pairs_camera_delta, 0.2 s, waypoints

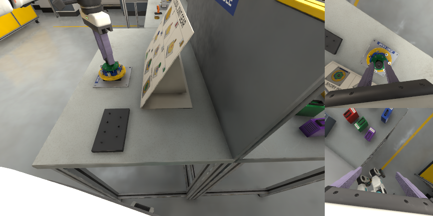R 391 55 161, 0 65 76, 57 63 -53, 128. L -221 -202 563, 0 65 76, -66 -57 49, 36. Base. Head 15 49. Camera 387, 0 -65 -76

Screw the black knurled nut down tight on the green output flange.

R: position x=+0 y=+0 z=+0 | L: position x=+0 y=+0 z=+0 rotation rx=+0.0 ry=-18.2 rz=-21.2 | base forward=+0 left=+0 turn_left=+0.0
